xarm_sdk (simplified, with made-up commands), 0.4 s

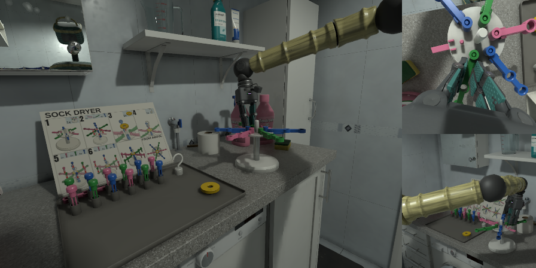R 786 -484 162, -19 13 -97, 54 84 0, 18. Base. Camera 326 224 307, 71 -67 -22, -69 -72 -5
arm.set_servo_cartesian([786.1, -483.8, 162.4, 179.8, -13.4, 147.1])
arm.set_gripper_position(139)
base.move(0.0, 0.0, 0.0)

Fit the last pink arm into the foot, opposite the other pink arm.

arm.set_servo_cartesian([791.1, -470.6, 188.2, 179.8, -12.9, 147.6])
base.move(0.1, 0.0, 0.0)
